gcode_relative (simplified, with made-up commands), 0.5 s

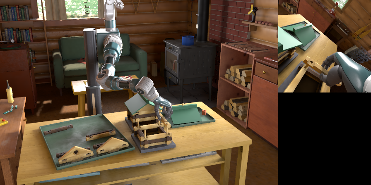R 287 -707 136, 0 0 -100, 98 18 0, 17, tips 14 31 124, 23 63 125, 6 63 125, -10 43 56, -22 42 51. Base. Camera 9 -2161 810, 10 94 -34, 99 -11 -2

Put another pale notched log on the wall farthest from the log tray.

G91 G1 X0.7 Y0.8 Z-11.9 A-0.6 B-0.6 C0.3 S2.5
